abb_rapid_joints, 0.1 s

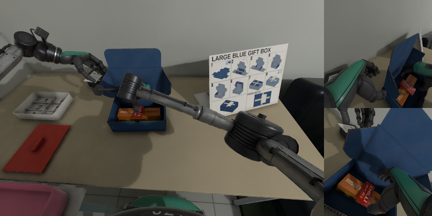R joints 62 2 -73 88 17 -88 68, 496 135 916, 6 0 -100, 99 9 6, 83, tips 15 -2 124, 21 96 125, 4 96 126, -13 97 122, -28 96 106. L joints 56 58 -38 72 109 -72 -7, 560 305 1010, -22 -58 -78, -94 35 0, 52, tips 15 -14 125, 21 -80 125, 4 -80 125, -12 -81 122, -28 -83 110. Torso joints 282. Base. Head 3 45. Camera 119 6 1333, 65 4 -76, 6 -100 0
T_ROB_R: MoveAbsJ [61.9,1.6,-72.7,87.9,17.2,-88.1,68.2], vmax, fine, tool0;
T_ROB_R: g_MoveTo 83.2;
T_ROB_R: Set_thumb [15.2,-2.3,124.1];
T_ROB_R: Set_index [20.9,95.9,125.4];
T_ROB_R: Set_middle [3.8,95.9,125.6];
T_ROB_R: Set_ring [-12.5,96.7,121.6];
T_ROB_R: Set_little [-27.5,96.3,106.4];
T_ROB_L: MoveAbsJ [55.6,57.5,-37.7,72.4,108.8,-71.6,-7.2], vmax, fine, tool0;
T_ROB_L: g_MoveTo 51.7;
T_ROB_L: Set_thumb [15.3,-13.6,124.8];
T_ROB_L: Set_index [21.1,-80.2,125.3];
T_ROB_L: Set_middle [4.4,-80.4,125.4];
T_ROB_L: Set_ring [-12.5,-81.2,121.5];
T_ROB_L: Set_little [-27.8,-82.6,109.6];
Set_torso [281.8];
Set_base [0.0,0.0,0.0];
Set_head [3.5,44.6];

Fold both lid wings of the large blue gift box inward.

T_ROB_R: MoveAbsJ [64.7,7.8,-74.1,102.2,11.5,-90.7,70.2], vmax, fine, tool0;
T_ROB_R: g_MoveTo 83.5;
T_ROB_R: Set_thumb [15.3,-3.1,124.1];
T_ROB_R: Set_index [20.8,95.6,125.3];
T_ROB_R: Set_middle [3.9,95.3,125.6];
T_ROB_R: Set_ring [-12.5,96.9,121.6];
T_ROB_R: Set_little [-27.5,97.6,105.7];
T_ROB_L: MoveAbsJ [55.6,57.5,-37.8,72.4,108.8,-71.6,-7.2], vmax, fine, tool0;
T_ROB_L: g_MoveTo 51.8;
T_ROB_L: Set_thumb [15.4,-13.2,124.9];
T_ROB_L: Set_index [21.0,-79.6,125.4];
T_ROB_L: Set_middle [4.4,-79.9,125.5];
T_ROB_L: Set_ring [-12.5,-80.9,121.5];
T_ROB_L: Set_little [-27.9,-83.2,109.6];
